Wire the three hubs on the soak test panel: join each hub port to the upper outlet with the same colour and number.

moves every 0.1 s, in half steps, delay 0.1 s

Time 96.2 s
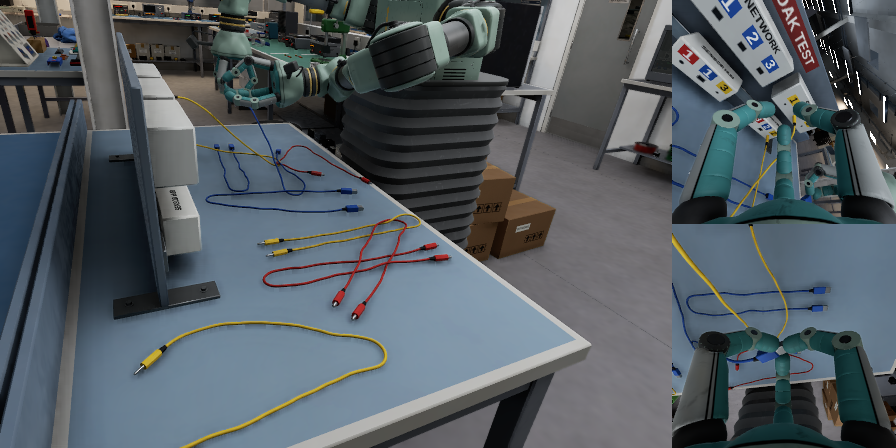C527 R438555523494600498517503598011t500485631i510502629m485507633e448486594 L449542480404510472490401497025t500521646i518490647m482490647e528517433

R461476470503440508500 L493496586
R474482480502458505500i497500499m510491491 L495496561
R486486487501472503500 L500496541
R496492494 L502498520
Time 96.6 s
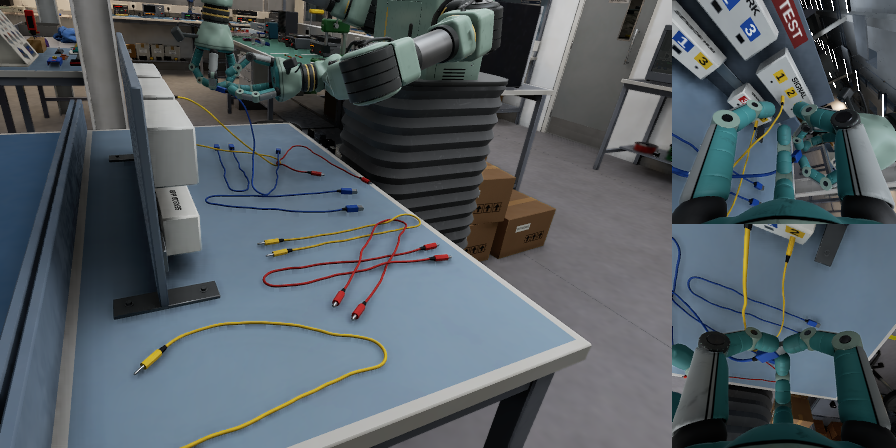C527 R430551517491600497478500598011t500485631i509502629m485507633e450483587 L447542495404510472491400498025t500521646i518490647m482490647e518526444

R501496498499494502500 L502496510
hold
Rt500506496i498500500m511490490
hold
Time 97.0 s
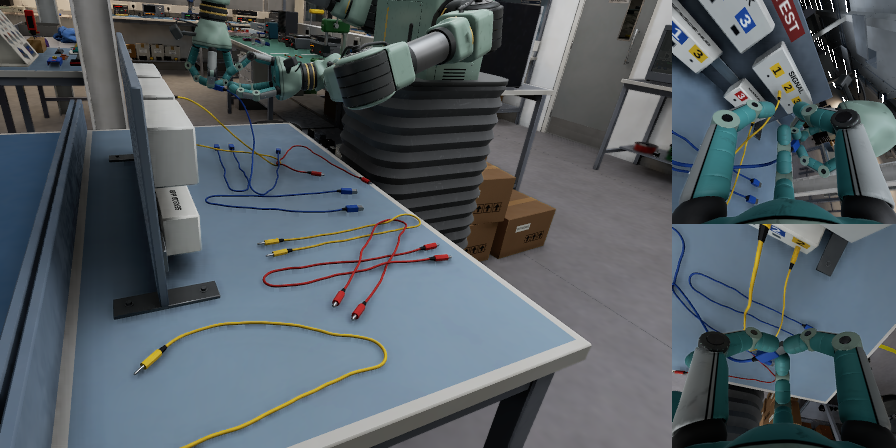C527 R429550516490599497472500596011t500485631i509503630m485506633e450483587 L447542497404509472491400498025t500521646i518490647m482490647e516527446

hold
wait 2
R504498502
Ri499501500m511491489
hold
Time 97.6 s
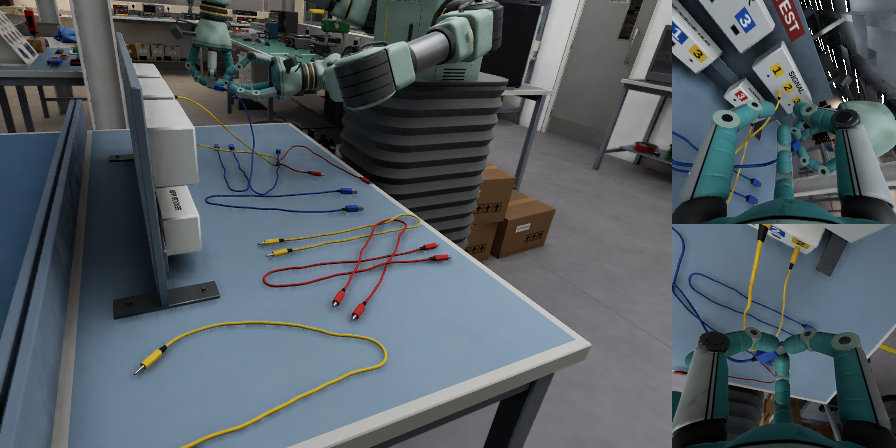C527 R429550516490599497472500596011t500485631i509503630m485506633e450483587 L447542497404509472491400498025t500521646i518490647m482490647e516527446

hold
L503500514498502504500
L503504528497506507500
Ri501500501m511490490 L503510549494510513500
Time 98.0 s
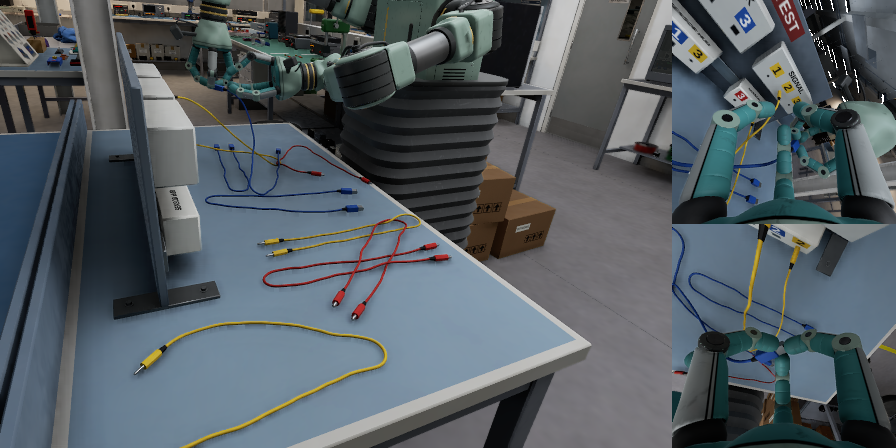C527 R429550516490599497472500596011t500485631i508504630m485507632e450483587 L447542497404509472491400498025t500521646i518490647m482490647e516528446

Rt500506496i495497495m511491491 L501512564491512516500
Rt500508496i494497495m512491492 L500516576490514518500e466516549
Rt500506498i499500500m508493495 L500516576489516519500
Rt500506497i502501502 L489524561489516519500
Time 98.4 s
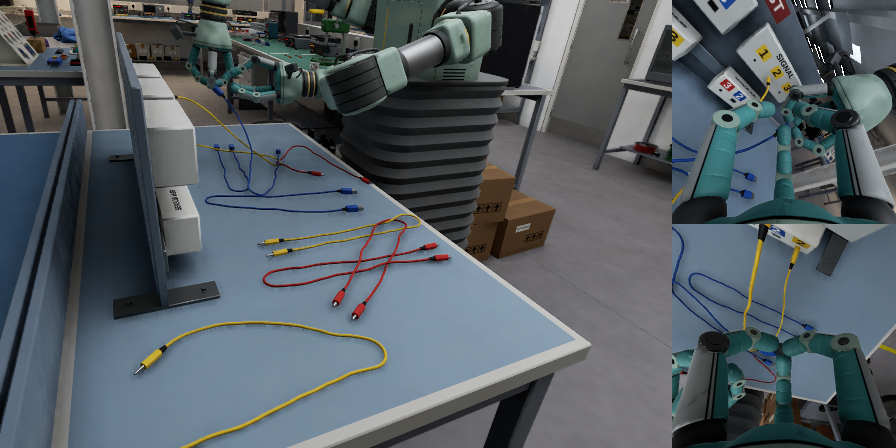C527 R429550516490599497472500596008t500485631i506503628m488507631e450483587 L447544507402500478500400503025t500521646i518490647m482490647e512532452

Rt500507496m505492495 L476530540489514519500
Ri499499499m505492495 L464526517492510514500
Rt500506496i499500499m504493496 L462514503494506508500
Rt500504497i501501500m502495498 L466500498
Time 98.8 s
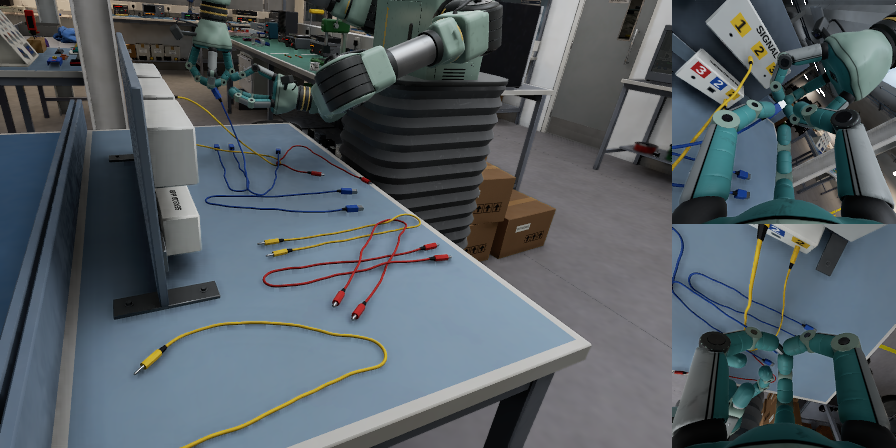C527 R429550516490599497472500596008t500485632i507504629m490508631e450483587 L443549516402488487511401508025t500521646i518490647m482490647e508532459

L473494497
L481492498
L487492499
hold
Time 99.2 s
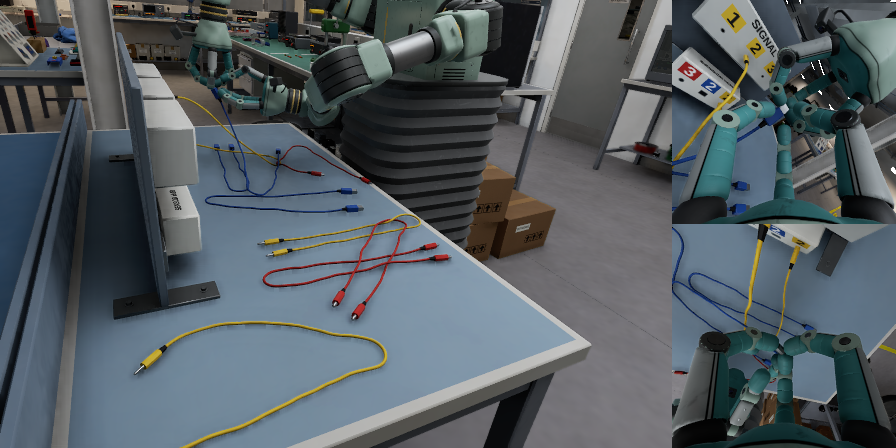C527 R429550516490599497472500596008t500485632i508504629m490508632e450483587 L438549516402486488513401509025t500521646i518490647m482490647e506529460

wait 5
L504498500
hold
Rm501494498
hold
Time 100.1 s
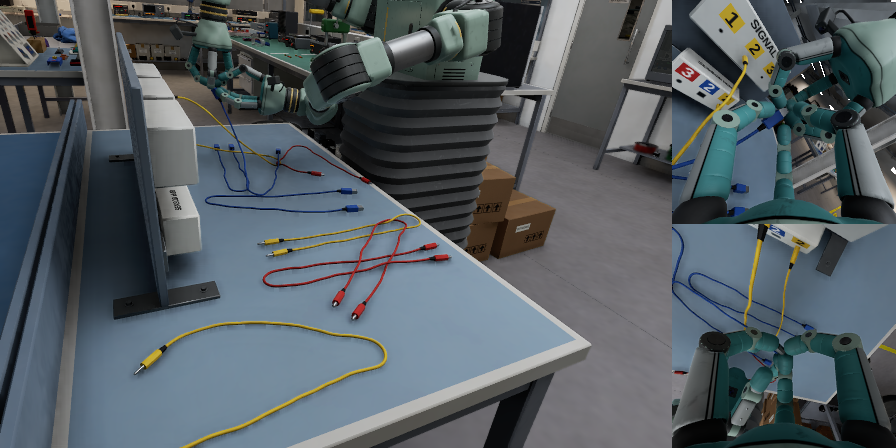C527 R429550516490599497472500596008t500485632i508505629m490508632e450483587 L437549516402486488513401509025t500521646i518490647m482490647e506528460

hold
hold
hold
hold
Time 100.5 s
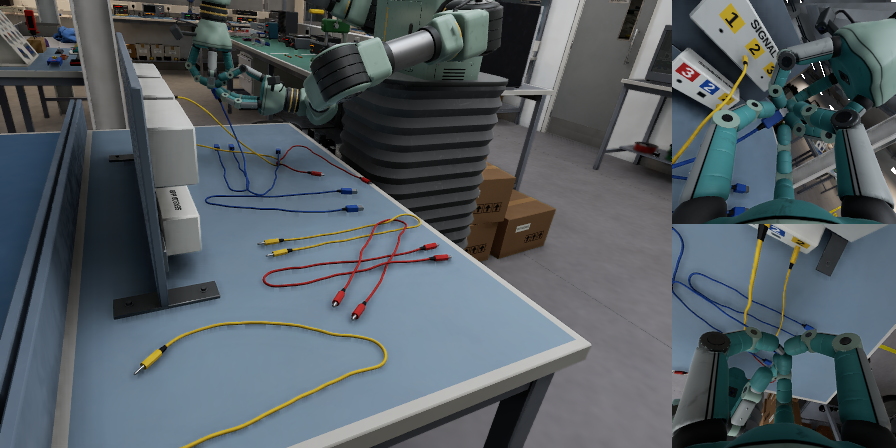C527 R429550516490599497472500596009t500485632i508505629m489507632e450483587 L437549515402486488513401509025t500521646i518490647m482490647e506528460

Lt500495500i496503500m504502500
hold
Lt500495500i495503500m504502500
Lt500495500i495503500m504503500
Lt500495500i495502500m504503500
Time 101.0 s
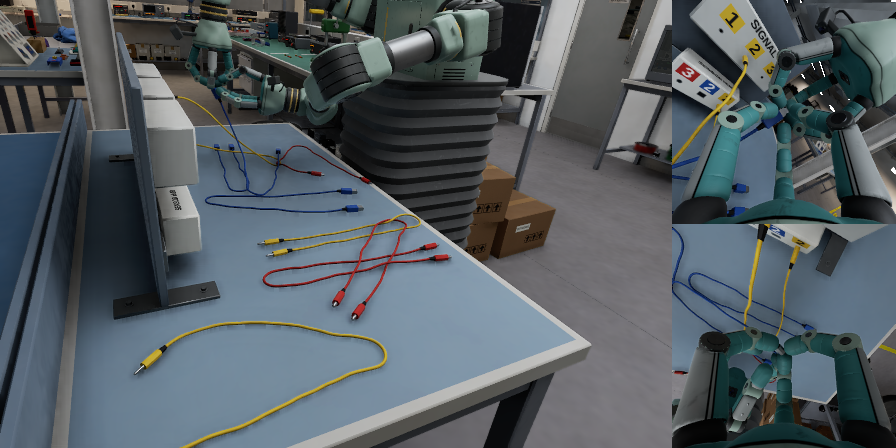C527 R429550516490599497472500596009t500485632i508505629m489507632e450483587 L437549515402486488513401509017t500516646i514492647m485491647e506528460

Lt500495500i495503500m505503500
Lt500495500i495503500m505503500
Lt500495500i495503500m505503500
Lt500495500i495503499m500501499
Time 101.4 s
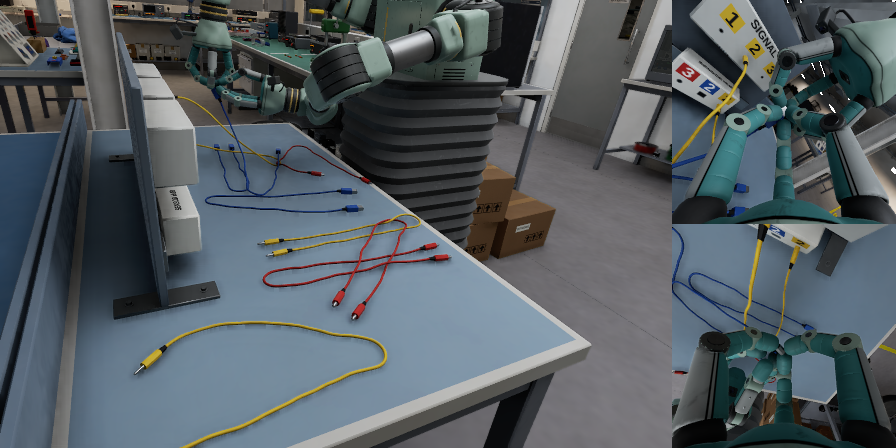C527 R429550516490599497472500596009t500485632i508505629m489507632e450483587 L437549516402486488513401509005t500510647i509495647m490494647e506528460

L500496500499500502500t500499499i497501498m503502498
Rt500505497i499499500 Lt500498498i495503497m505503497
hold
Rt500506496i498499499m504494496 L503498499
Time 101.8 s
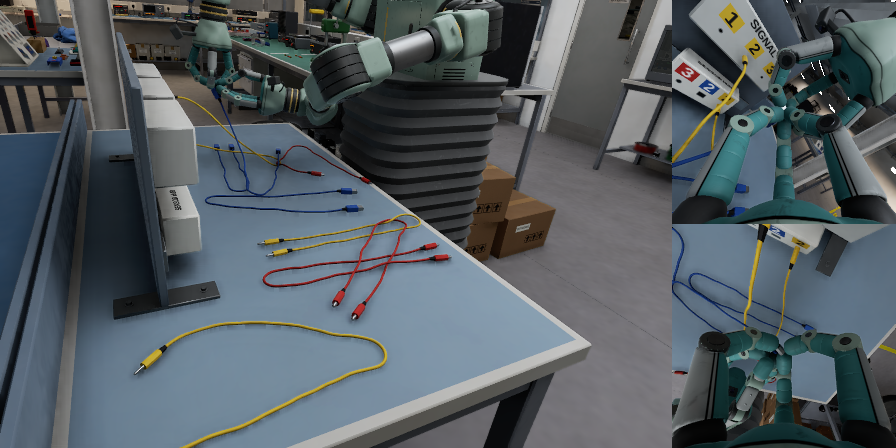C527 R429550516490599497472501596009t500485632i508504629m488507632e450483587 L437549516402486489513401509001t500508646i506496647m491495647e506528460

Ri497499499m505493496
Rt500507495i497498498m506492495
Rt500508495i497498498m507492494 Lm505502498
Rt500509494i497498497m508491493
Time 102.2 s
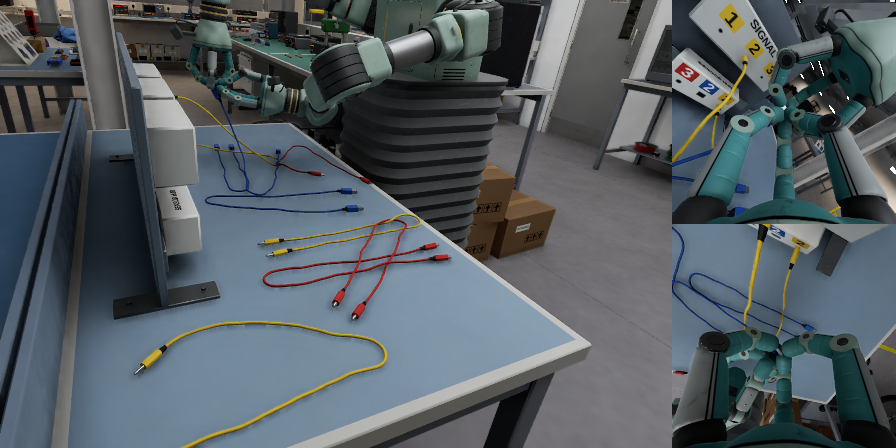C527 R429550516490599497472501596007t500485632i505503628m488507632e450483587 L437549516402486489513401509000t500508646i506496647m491495646e506528460

hold
Ri498499498
hold
L504496500
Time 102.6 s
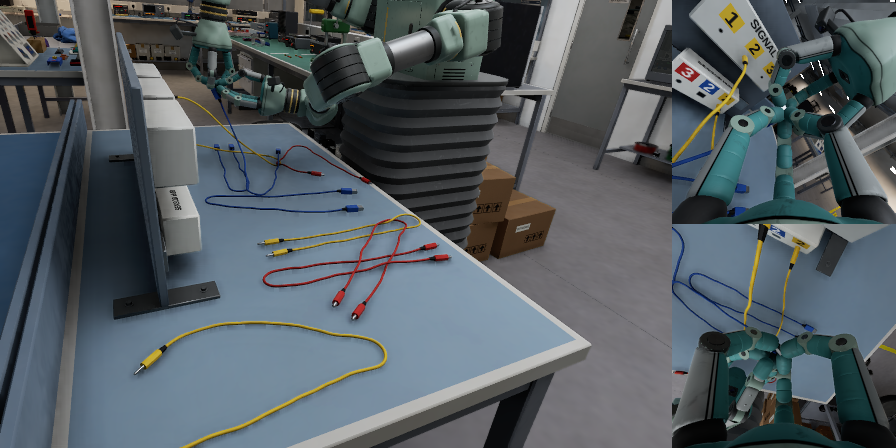C527 R429550516490599497472501596006t500485632i504502627m489507632e450483587 L437549516402486489513401509000t500508646i506496647m491496647e506528460

L511498500
L523498501501498498500
L537498505502498496500e507512494
L550488504502498494500t500497499m504502498e513518490
L564478499505496493500e518520484
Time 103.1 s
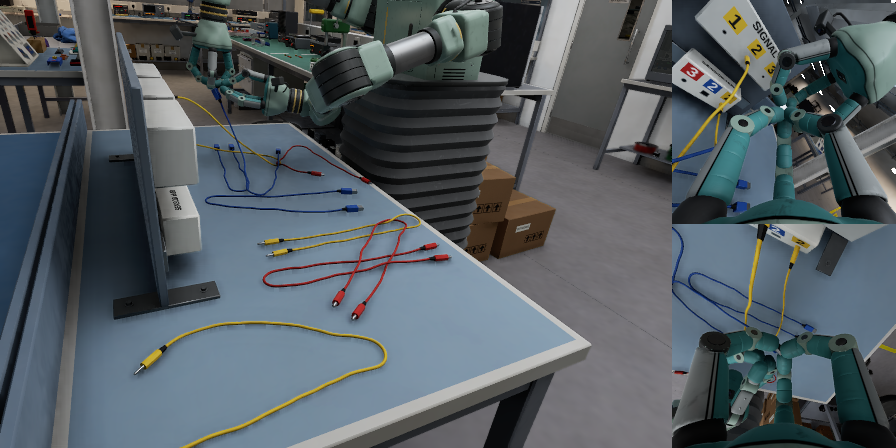C527 R429550516490599497472500596006t500485632i504502627m488507633e450483587 L440549516402487488512401509000t500508646i506496647m492496646e507530459

L563474470506494492500e529508462
L551476428507492490500
L535482389505492489500
L525486367507490490500
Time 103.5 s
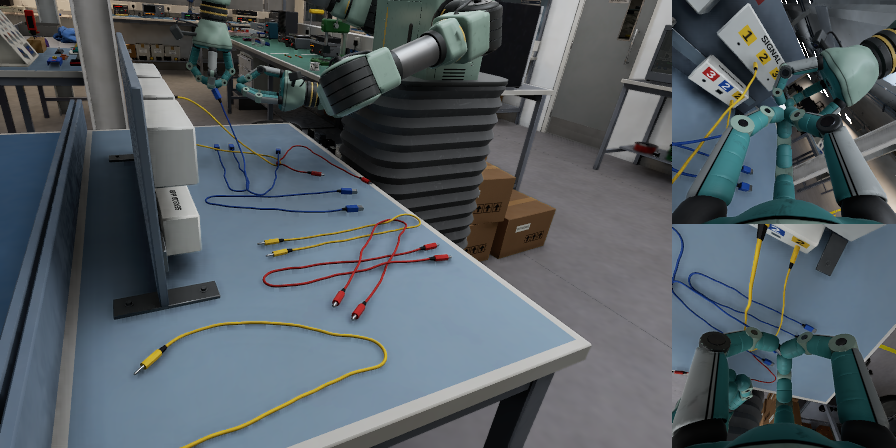C527 R429550516490599497472501596006t500485632i504502627m488507633e450483587 L450546511401492485507400506000t500508646i506496647m492496646e512532453

L522488363507490490500e576422400
L522488363507490488500e579414412
Ri499498500m507490493 L521486365506492487500
L522486368506490487500
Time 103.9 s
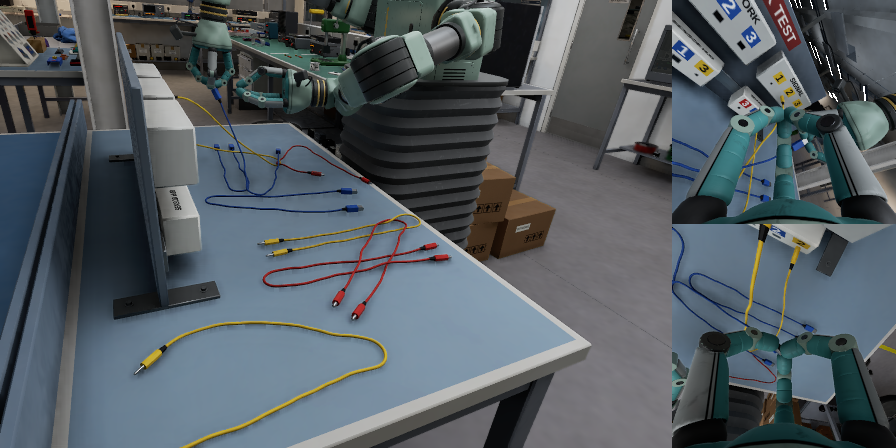C527 R429550516490599497472500596006t500485632i504502627m488507633e450483587 L454545487402500479500400503000t500508646i506496647m492496646e525520436

L521488376507492490500
L519490391507492490500
L514492412505494493500t500498498e578468462
L510492441502494494500i496502497e554484475
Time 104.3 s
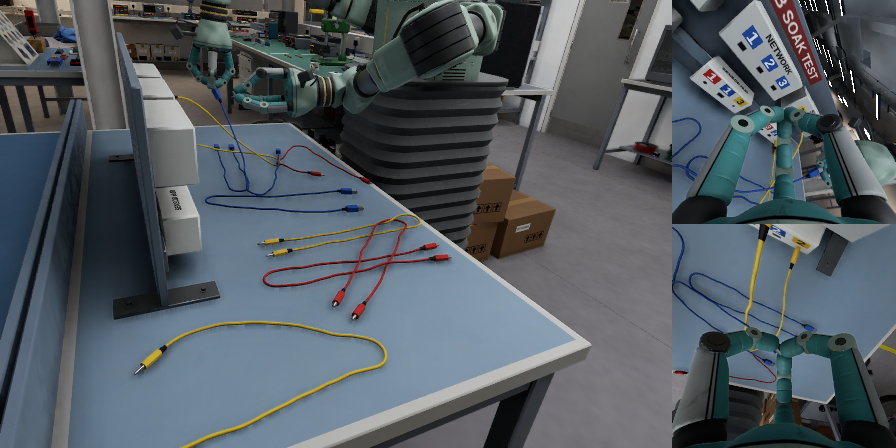C527 R429550516490599497472500596006t500485632i505502628m488507633e450483587 L457543465404507475493400498000t500508646i506496647m492496646e542507424

L505496467
L503494488m504502498
Li496502498
hold
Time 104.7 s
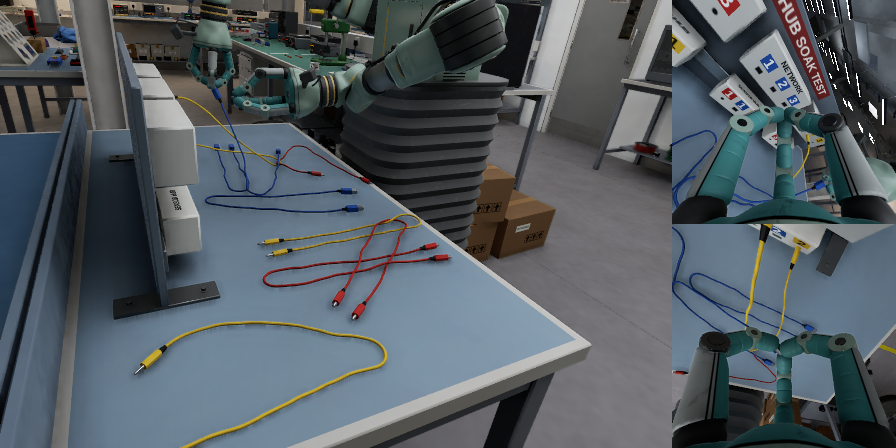C527 R429550516490599497472500596006t500485632i505502628m488507633e450483587 L459543456404510472491400497000t500508646i506496646m493496646e550505421

Lt500498501i498501501m504502501
Ri498499498
Lt500497501m504502500
Lt500496498i493503496m506503496
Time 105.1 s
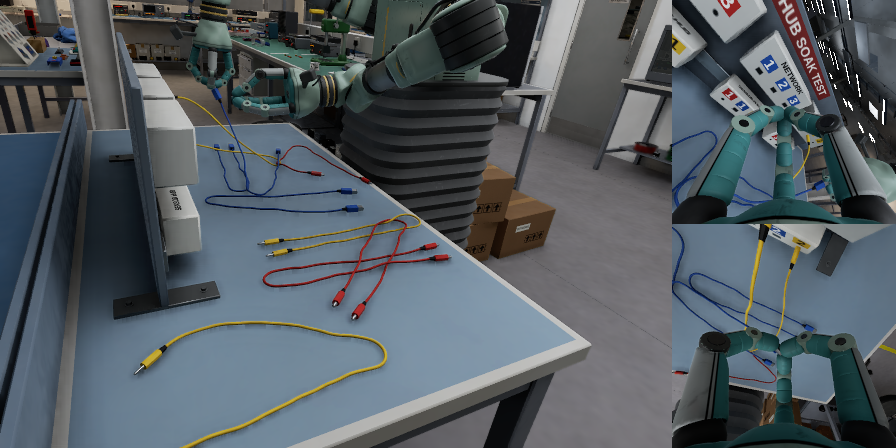C527 R429550516490599497472500596006t500485632i505502628m488507633e450483587 L459543456404510472491400497000t500508648i507496648m493496648e550505421

Lt500495497i493504496m507504496
hold
L499498506t500495497i493504496m508504496
Lt500495498
R500498504 Lm507504496
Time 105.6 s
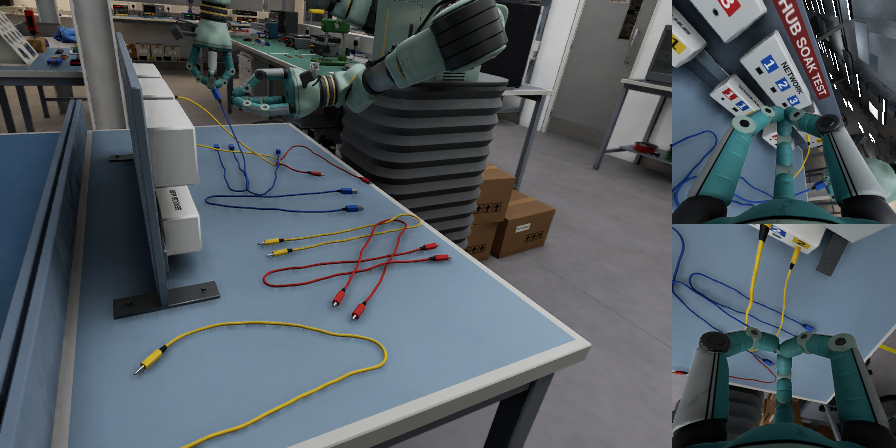C527 R429550516490599497472500596006t500485632i504502627m488507633e450483587 L459543456404510472491400497000t500508647i506496648m493497648e550505421

hold
hold
R509504510499516497500 Lt500497498i495502497m505503497
R516512518497532497500 Lt500504499i502498498m498499498
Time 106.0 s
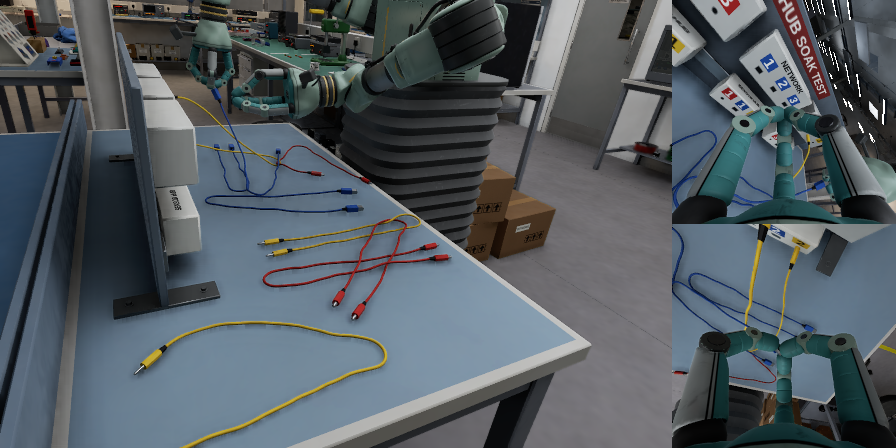C527 R429550516490599497472500596006t500485632i504502627m488507633e450483587 L458543456404510472491400497000t500508647i506496648m493497648e550506421

R530524531496560494500 Lt500511499i510494499m491494499
R540532539496580494500 Lt500513499i512493499m489493499
R546538546494596493500 Lt500510500
R547540547494602493500 Lt500504500
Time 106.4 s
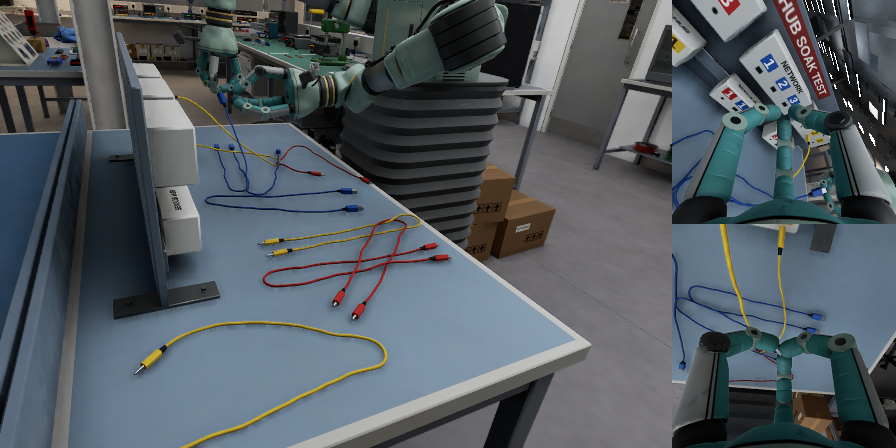C527 R433554520492600498502503600006t500485632i504502627m488507633e449486591 L458543456404510472491400497015t500517646i513492646m487493646e550506421

R547540547495604491500i498500498m506489492
R549542547497602492500
R547542548499602493500
R547542547499602493500
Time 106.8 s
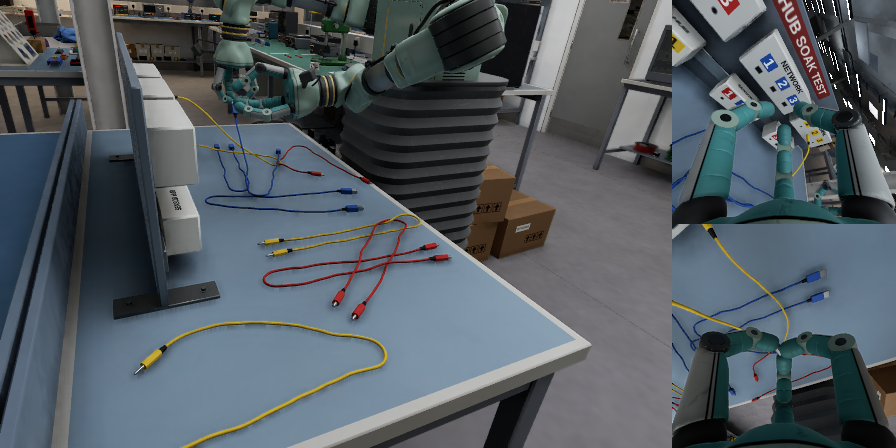C527 R441561528496600499559504580006t500485632i504502627m488507633e446492599 L458543456404510472491400497026t500521646i518489646m482490646e550506421

R545544543501604494500
R540548539501598494500
R531556533502570496500
R521564527499538497500i499499500
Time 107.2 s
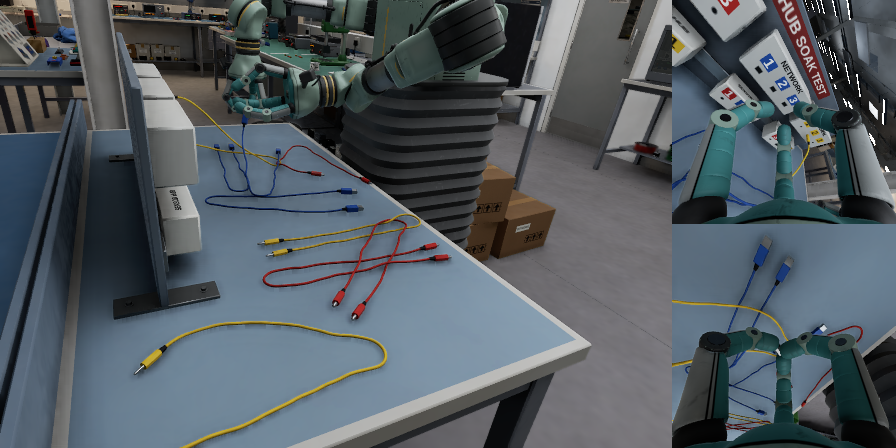C527 R449570535499600500595501531006t500485632i504502626m488507633e445501605 L458543456404510472491400497026t500521646i518489646m482490646e550506421

R511570520
R503570519500504500500
R499562522
R499550528
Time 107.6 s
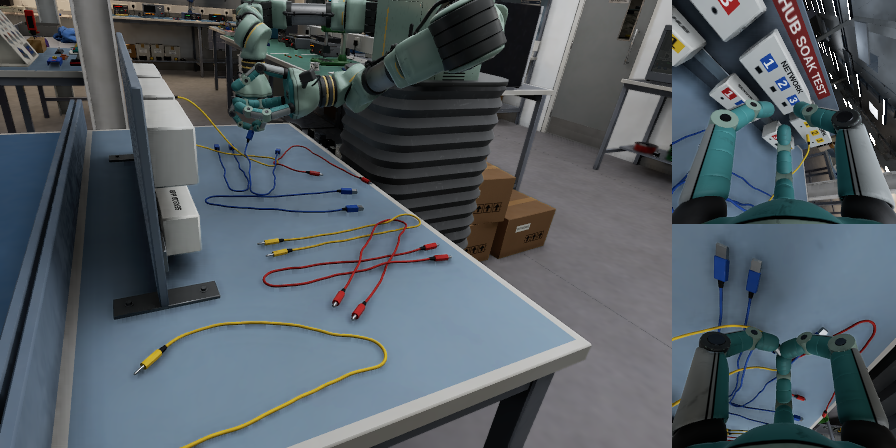C527 R451582539500600500599500515006t500485632i504502627m488507633e445510608 L458543456404510472491400497026t500521646i518489646m482490646e550506421

R497540533
R496534535
R497530533
R499526528t500509495i498499499m509490493
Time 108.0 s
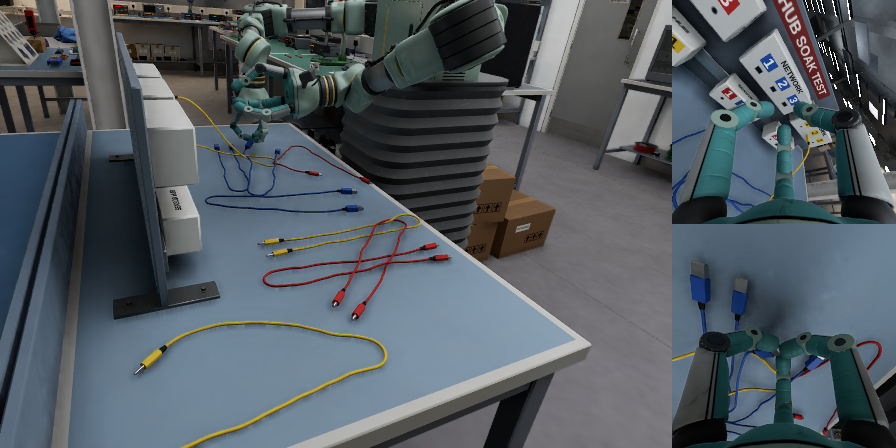C527 R450590544500600500599500514005t500486632i503502627m488506632e446515612 L458543456404510472491400497026t500521646i518489646m482490646e550506421

R499522522
R499518517
R499512513i497499498
R501506509
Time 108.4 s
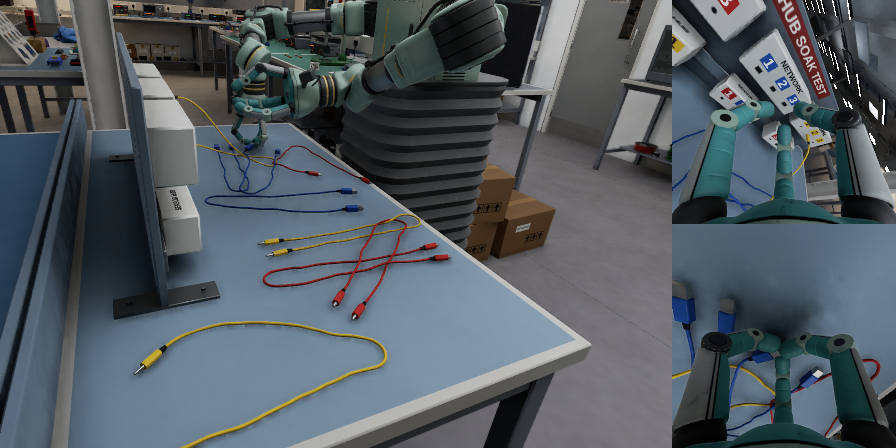C527 R450595548500600500599500515004t500487631i503502627m488505632e447518616 L458543456404510472491400497026t500521646i518489646m482490646e550506421

hold
hold
hold
Rt500507496i498498497m509492493
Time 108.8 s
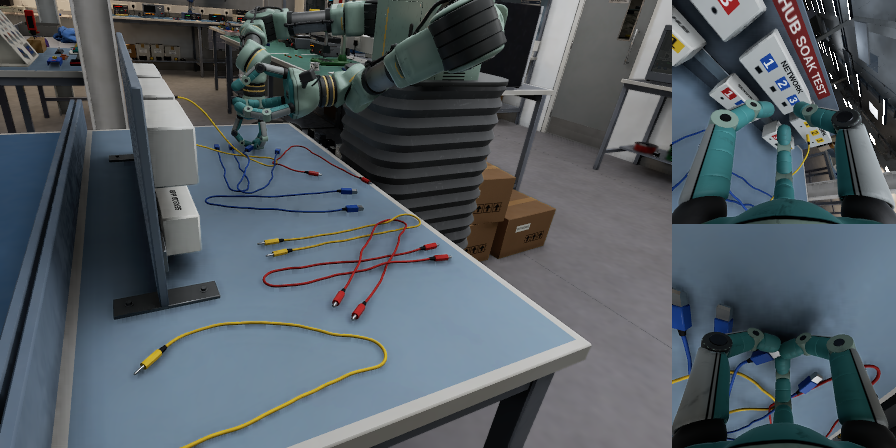C527 R450596549500600500599500515003t500487631i503502627m488505632e447519617 L458543456404510472491400497026t500521646i518489646m482490646e550506421

hold
R502498501
L502496501
hold
R500498500
hold
